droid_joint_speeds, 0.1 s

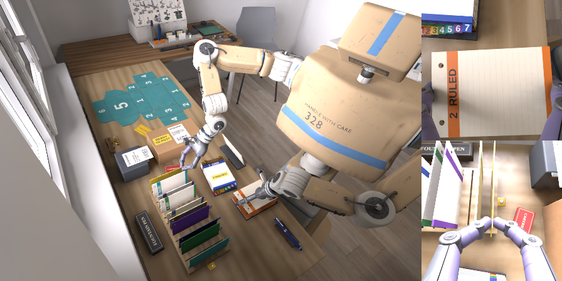R joints 103 51 -122 118 -57 -39 -105, 464 -360 111, 56 -14 -82, -25 -97 -1, 0, tips 0 -7 147, 0 8 147. L joints 70 -7 -85 73 -68 -12 146, 315 -97 41, -11 -40 -91, -96 27 0, 126, tips 0 80 142, 0 -80 142. Torso joints 425. Base. Camera 861 111 914, -52 -45 -72, -70 71 7

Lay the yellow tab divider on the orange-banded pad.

[0.00, 0.00, 0.00, 0.00, 0.00, 0.00, 0.00, 1.00, 0.000, 0.093, -0.064, 0.000, -0.125, -0.113, -0.06, -0.02, -0.04, -0.08, 0.07, -0.02, -0.08, 0.00, 0.000, 0.000, 0.000, 0.000, 0.000, 0.000, 0.000, 0.000, 0.000, 0.00]
